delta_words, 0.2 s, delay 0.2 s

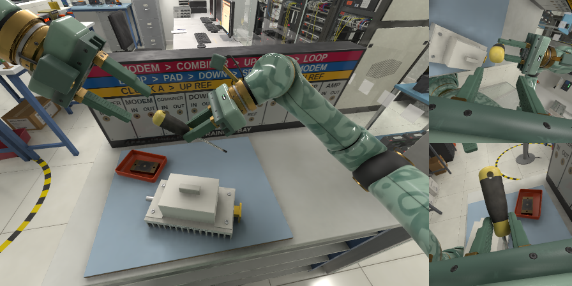R -57 254 299, -83 54 -14, -15 2 99, 27. L -141 160 266, 70 71 11, 70 -71 12, 56. Base. Head -7 44. Camera 493, 0 70 72, 100 0 0

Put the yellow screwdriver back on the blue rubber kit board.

R right 6 down 45 away 64 tipaway 3 tipright 16 close 27 L right 0 B500500500
